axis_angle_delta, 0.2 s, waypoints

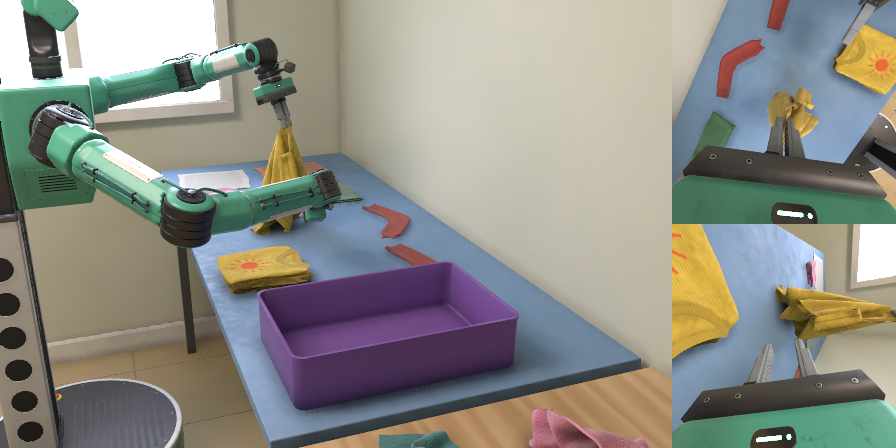R 637 -216 154, 0 87 -49, 0 49 87, 32. L 664 28 325, 25 -22 -94, -92 -35 -16, 4. Base. Camera 166 -1900 740, 30 89 -34, 95 -32 -2

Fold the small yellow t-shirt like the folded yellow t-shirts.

right position: 1.2 -0.8 3.1; rotation: 1.00 0.00 0.01 6.2
left position: 0.3 2.5 6.6; rotation: -0.18 -0.95 -0.28 6.1; gripper: 0.1
base: 0.0 0.0 0.0
